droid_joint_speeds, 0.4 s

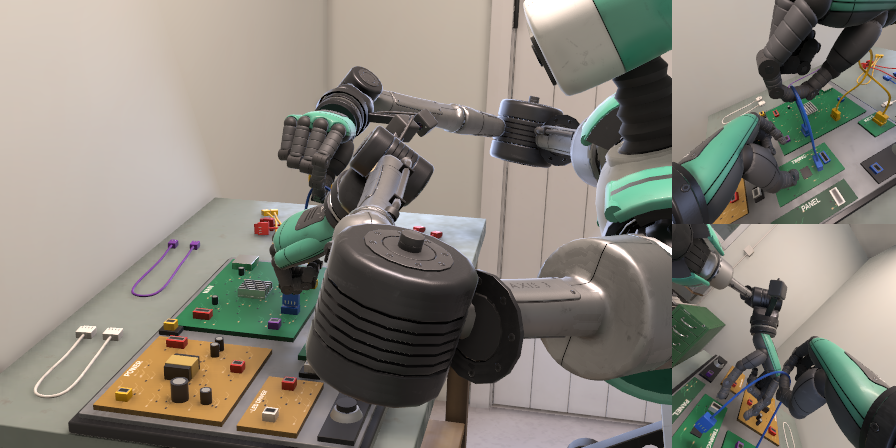R joints 93 58 -63 115 143 -44 -61, 475 -7 183, 9 67 -74, -10 74 66, 0, tips 17 41 107, 19 51 108, 7 45 62, -10 43 56, -22 42 51. L joints 125 53 -93 136 68 -66 94, 460 20 89, -2 -37 -93, -100 8 -1, 27, tips 15 -18 125, 15 -76 126, 6 -43 74, -10 -40 66, -22 -39 60. Torso joints 106. Base. Camera 177 1005 514, 25 -91 -32, -97 -26 0

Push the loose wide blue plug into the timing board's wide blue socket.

[0.00, 0.00, 0.00, 0.00, -0.01, 0.00, 0.01, 1.00, 0.000, 0.000, 0.000, 0.000, 0.000, 0.000, 0.000, 0.000, 0.000, 0.000, 0.000, 0.000, 0.000, 0.000, 0.000, -0.06, -0.28, 0.02, -0.04, 0.02, -0.09, 0.21, 0.67, 0.000, 0.003, 0.000, 0.000, 0.000, 0.000, 0.000, 0.000, 0.000, 0.000, 0.000, 0.000, 0.000, 0.000, 0.000, 0.000, 0.000, 0.000, 0.000]
